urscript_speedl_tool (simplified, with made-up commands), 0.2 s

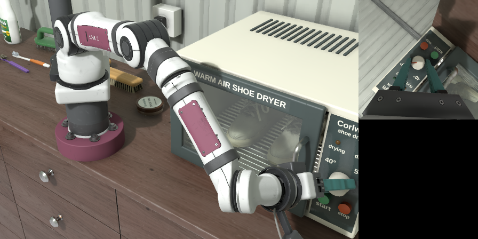R 275 507 580, 79 38 48, -60 61 51, 38. Camera 636, 0 53 85, 100 0 0

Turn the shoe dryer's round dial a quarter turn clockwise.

speedl(in_tool([0.000, 0.000, 0.000, 0.00, 0.00, 0.00]), a=5)
rq_move(101)
